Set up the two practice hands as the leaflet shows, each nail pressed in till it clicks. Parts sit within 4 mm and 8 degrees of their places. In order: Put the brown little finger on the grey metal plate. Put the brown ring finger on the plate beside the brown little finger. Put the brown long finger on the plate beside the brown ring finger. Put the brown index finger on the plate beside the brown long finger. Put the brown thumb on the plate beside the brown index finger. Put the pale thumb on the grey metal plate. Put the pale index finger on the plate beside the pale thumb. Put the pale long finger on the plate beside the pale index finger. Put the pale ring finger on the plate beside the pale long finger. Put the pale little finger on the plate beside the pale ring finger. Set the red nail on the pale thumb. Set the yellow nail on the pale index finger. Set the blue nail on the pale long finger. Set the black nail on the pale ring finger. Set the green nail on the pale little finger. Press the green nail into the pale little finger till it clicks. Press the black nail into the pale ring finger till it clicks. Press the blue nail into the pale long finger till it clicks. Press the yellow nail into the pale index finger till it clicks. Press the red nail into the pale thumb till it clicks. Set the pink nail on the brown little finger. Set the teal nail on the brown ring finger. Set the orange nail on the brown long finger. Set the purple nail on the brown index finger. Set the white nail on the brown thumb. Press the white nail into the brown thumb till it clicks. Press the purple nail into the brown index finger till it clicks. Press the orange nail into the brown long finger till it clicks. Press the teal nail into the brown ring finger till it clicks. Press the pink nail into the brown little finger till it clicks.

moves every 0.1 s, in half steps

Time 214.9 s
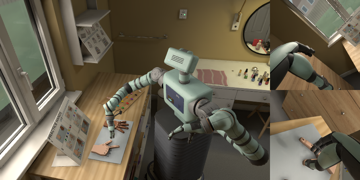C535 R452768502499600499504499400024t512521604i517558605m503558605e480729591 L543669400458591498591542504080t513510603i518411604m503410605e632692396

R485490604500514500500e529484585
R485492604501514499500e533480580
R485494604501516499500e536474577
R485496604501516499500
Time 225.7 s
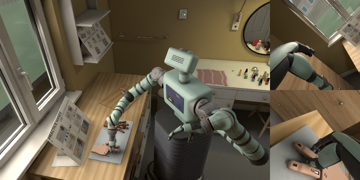C535 R455780476500600500487500401013t513526604i518552605m503552605e481736568 L543669400458591498591542504080t513510603i518411604m503410605e632692396

hold
hold
R500498503t500506499i499496499m501498500
Rt500499500i500499500m500499500
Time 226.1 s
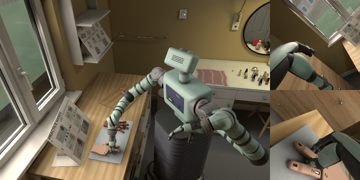C535 R455780476500600500486500401014t513525605i518552605m503553606e481736568 L543669400458591498591542504080t513510603i518411604m503410605e632692396

Ri500501500m500501500
Rt500499500i500502500m499502500
Rt500498500i500503500m500503500
Rt500497500i500503500m500503500
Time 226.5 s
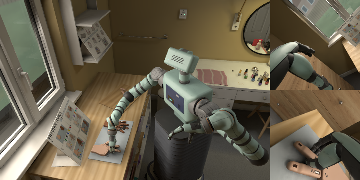C535 R455780476500600500486500401019t513523605i518555605m503555606e481736568 L543669400458591498591542504080t513510603i518411604m503410605e632692396

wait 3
Rt500498500
hold
Rt500498500
hold
Rt500497500
hold
hold
R502482504
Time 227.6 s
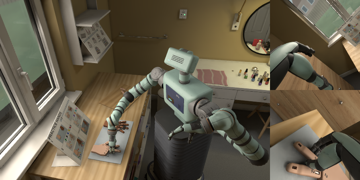C535 R455780476500600500486500401022t513522604i518556605m503557606e481736568 L543669400458591498591542504080t513510603i518411604m503410605e632692396

R500468506
R503456518500504500500
R502450537500508500500t500501500m500501499
R504460565500512500500t500502500i500501500
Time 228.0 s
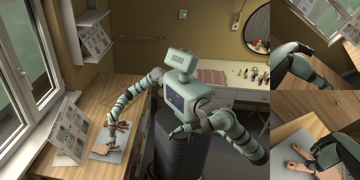C535 R455771480500600500483500401024t513520604i518556605m503557606e479733573 L543669400458591498591542504080t513510603i518411604m503410605e632692396

R507474592500516500500
R506482604500516500500
R507488607500516500500e527490596
R507492607501518499500e534486597
